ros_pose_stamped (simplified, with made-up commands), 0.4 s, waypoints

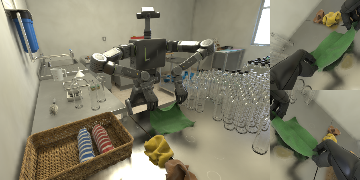R 372 -182 111, -12 -1 -99, 99 11 -12, 0, tips 16 47 122, 24 57 126, 5 52 124, -13 50 122, -27 52 110. L 384 27 111, -12 3 -99, -97 23 12, 0, tips 15 -49 121, 22 -56 126, 5 -51 125, -13 -48 122, -28 -50 110. Base. Camera 1114 -633 604, -85 37 -38, 42 91 -4
right_pose: {position: {x: 0.3716, y: -0.1822, z: 0.1107}, orientation: {x: -0.665, y: -0.744, z: 0.045, w: 0.042}}
right_gripper: {position: 0.0000}
right_thumb: {thumb_x: 0.0163, thumb_y: 0.0472, thumb_z: 0.1216}
right_index: {index_x: 0.0242, index_y: 0.0566, index_z: 0.1261}
right_middle: {middle_x: 0.0048, middle_y: 0.0522, middle_z: 0.1236}
right_ring: {ring_x: -0.0127, ring_y: 0.0495, ring_z: 0.1218}
right_little: {little_x: -0.0274, little_y: 0.0519, little_z: 0.1097}
left_pose: {position: {x: 0.3840, y: 0.0274, z: 0.1113}, orientation: {x: 0.620, y: -0.782, z: -0.047, w: 0.039}}
left_gripper: {position: 0.0000}
left_thumb: {thumb_x: 0.0152, thumb_y: -0.0489, thumb_z: 0.1213}
left_index: {index_x: 0.0225, index_y: -0.0563, index_z: 0.1265}
left_middle: {middle_x: 0.0045, middle_y: -0.0510, middle_z: 0.1247}
left_ring: {ring_x: -0.0125, ring_y: -0.0478, ring_z: 0.1218}
left_little: {little_x: -0.0279, little_y: -0.0498, little_z: 0.1095}
base: {forward: 0.0000, left: 0.0000, turn_left: 0.000}

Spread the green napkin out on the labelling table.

right_pose: {position: {x: 0.4163, y: -0.1808, z: 0.1107}, orientation: {x: -0.665, y: -0.744, z: 0.048, w: 0.044}}
right_thumb: {thumb_x: 0.0191, thumb_y: 0.0687, thumb_z: 0.1099}
right_index: {index_x: 0.0198, index_y: 0.0390, index_z: 0.1183}
right_middle: {middle_x: 0.0050, middle_y: 0.0463, middle_z: 0.1207}
right_ring: {ring_x: -0.0127, ring_y: 0.0494, ring_z: 0.1218}
right_little: {little_x: -0.0275, little_y: 0.0518, little_z: 0.1097}
left_pose: {position: {x: 0.4287, y: 0.0288, z: 0.1113}, orientation: {x: 0.618, y: -0.780, z: -0.075, w: 0.059}}
left_thumb: {thumb_x: 0.0186, thumb_y: -0.0693, thumb_z: 0.1102}
left_index: {index_x: 0.0197, index_y: -0.0375, index_z: 0.1182}
left_middle: {middle_x: 0.0046, middle_y: -0.0448, middle_z: 0.1213}
left_ring: {ring_x: -0.0125, ring_y: -0.0477, ring_z: 0.1218}
left_little: {little_x: -0.0277, little_y: -0.0507, little_z: 0.1095}
base: {forward: 0.0003, left: 0.0000, turn_left: -0.001}
